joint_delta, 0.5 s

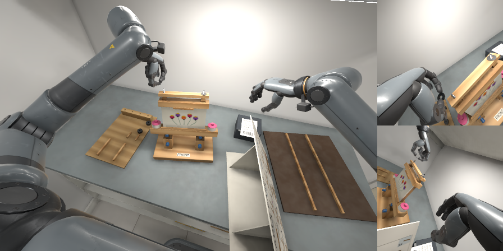R joints 41 52 -31 108 73 -57 -5, 624 -95 297, 15 21 -97, 58 77 26, 34, tips 17 22 123, 26 72 125, 6 73 125, -15 72 121. L joints 36 61 -18 115 59 -94 44, 578 282 337, -16 -4 -99, -99 -5 16, 7, tips 17 -29 108, 25 -60 109, 6 -45 65, -13 -42 58. Torso joints 693. Base. Head 17 49. Camera 125 23 685, 63 19 -75, 29 -96 0

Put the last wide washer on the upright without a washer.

R500500500500501500499501t500499500i500500500m500500500r500500500 L509483488503512506478493t501497499i500504499m500500500r500501501 B500500500
